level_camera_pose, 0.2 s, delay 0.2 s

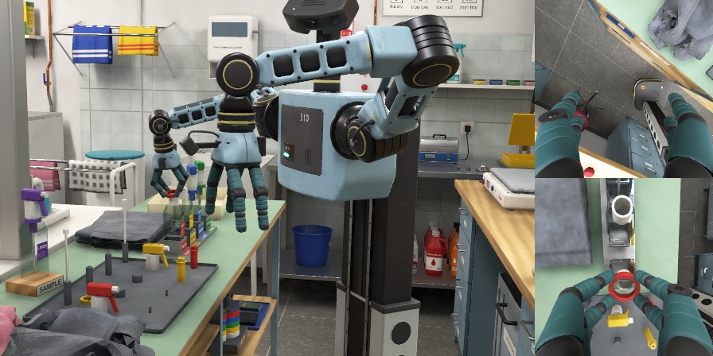R -287 390 2075, 13 97 22, 98 -9 -18, 24, tips 19 -19 131, 19 21 131, -19 21 131, -19 -20 131. L -46 236 1070, 0 100 0, -43 0 90, 112, tips 19 66 131, 19 -66 131, -19 -66 131, -19 66 131. Base. Camera 599, 0 16 99, 100 -2 0
R428597769513597522598491482024t500500500i500500500m500500500r500500500 L488559517500600500457500590112t500500500i500500500m500500500r500500500 B500500500

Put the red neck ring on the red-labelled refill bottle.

R429599771505600508591499460009t500504499i501493498m501493498r501506498
